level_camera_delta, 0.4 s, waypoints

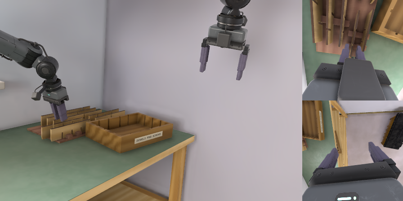R 205 84 829, 1 97 22, 90 9 -42, 94. L -333 345 1125, 17 96 24, 82 0 -57, 24. Base. Camera 420, 2 22 98, 100 -8 0

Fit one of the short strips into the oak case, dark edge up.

L506533509500500500500 B500500500
